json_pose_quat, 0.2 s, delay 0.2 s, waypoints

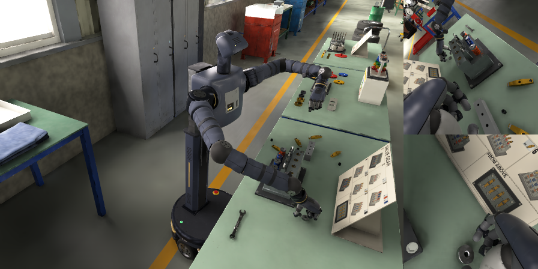R 680 -191 863, 0 0 -100, 73 68 0, 25, tips 17 19 106, 16 74 108, 7 44 74, -10 40 66, -21 39 59. L 420 370 1088, 0 0 -100, -21 98 0, 11, tips 18 -29 106, 17 -66 108, 7 -44 74, -9 -41 66, -21 -39 59. Base. Camera 883 -1178 1823, -54 66 -53, 76 65 3
{"right": {"position": [0.680, -0.191, 0.863], "rotation": [0.000, 0.397, 0.918, -0.001], "gripper": 0.025, "thumb": [0.017, 0.019, 0.106], "index": [0.016, 0.074, 0.108], "middle": [0.007, 0.044, 0.074], "ring": [-0.010, 0.040, 0.066], "little": [-0.021, 0.039, 0.059]}, "left": {"position": [0.420, 0.370, 1.088], "rotation": [0.002, 0.104, -0.995, 0.001], "gripper": 0.011, "thumb": [0.018, -0.029, 0.106], "index": [0.017, -0.066, 0.108], "middle": [0.007, -0.044, 0.074], "ring": [-0.009, -0.041, 0.066], "little": [-0.021, -0.039, 0.059]}, "base": [0.000, 0.000, 0.000]}

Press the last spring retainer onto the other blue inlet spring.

{"right": {"position": [0.680, -0.190, 0.846], "rotation": [0.001, 0.397, 0.918, -0.001], "middle": [0.007, 0.043, 0.074], "ring": [-0.010, 0.040, 0.065]}, "left": {"rotation": [0.001, 0.107, -0.994, 0.003], "gripper": 0.012, "ring": [-0.010, -0.040, 0.065], "little": [-0.021, -0.039, 0.058]}, "base": [0.000, 0.000, 0.001]}
